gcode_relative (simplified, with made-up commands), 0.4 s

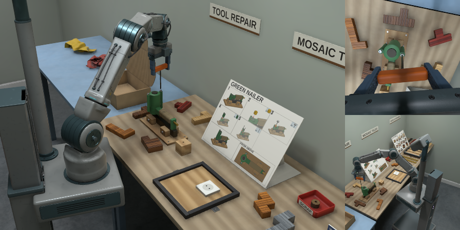R 466 446 270, 0 0 -100, 87 48 0, 83. Base. Camera -5 -1241 980, 26 84 -48, 95 -30 0

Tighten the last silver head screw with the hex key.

G91 G1 X-0.7 Y-1.0 Z-0.6 A0.1 B0.4 C46.0 S73.2
